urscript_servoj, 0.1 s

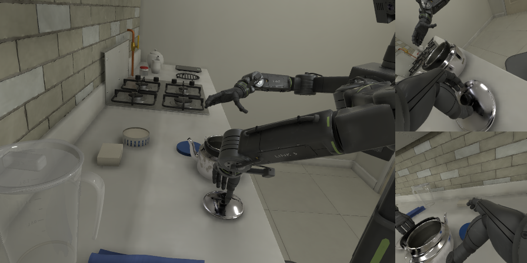R joints 74 13 -81 87 -78 32 -149, 459 200 1059, -51 64 -57, 73 67 10, 81, tips 13 -31 89, 18 110 90, 3 111 90, -11 111 88, -26 105 70. L joints 60 122 -93 118 136 -44 -85, 248 451 943, 0 0 -100, -62 79 0, 43, tips 12 -12 104, 18 -67 105, 3 -67 105, -11 -67 102, -23 -70 92. Torso joints 749. Camera -47 971 1366, 58 -71 -40, -74 -67 12
servoj([1.2892, 0.2338, -1.4149, 1.5222, -1.3547, 0.5508, -2.5969]) # right
rq_move(0) # right
set_thumb([0.013, -0.031, 0.089]) # right
set_index([0.018, 0.110, 0.090]) # right
set_middle([0.003, 0.111, 0.090]) # right
set_ring([-0.011, 0.111, 0.088]) # right
set_little([-0.026, 0.105, 0.070]) # right
servoj([1.0516, 2.1245, -1.6183, 2.0674, 2.3666, -0.7754, -1.4831]) # left
rq_move(119) # left
set_thumb([0.012, -0.012, 0.104]) # left
set_index([0.018, -0.067, 0.105]) # left
set_middle([0.003, -0.067, 0.105]) # left
set_ring([-0.011, -0.067, 0.102]) # left
set_little([-0.023, -0.070, 0.092]) # left
set_torso([0.749])

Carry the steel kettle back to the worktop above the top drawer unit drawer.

servoj([1.2891, 0.2357, -1.4144, 1.5237, -1.3545, 0.5510, -2.5972]) # right
set_thumb([0.013, -0.032, 0.089]) # right
set_index([0.018, 0.109, 0.090]) # right
set_middle([0.003, 0.111, 0.091]) # right
servoj([1.0469, 2.1966, -1.4754, 2.1063, 2.3819, -0.8826, -1.3973]) # left
rq_move(107) # left
set_thumb([0.013, -0.009, 0.104]) # left
set_index([0.018, -0.069, 0.105]) # left
set_middle([0.004, -0.069, 0.105]) # left
set_ring([-0.011, -0.069, 0.102]) # left
set_little([-0.023, -0.071, 0.092]) # left
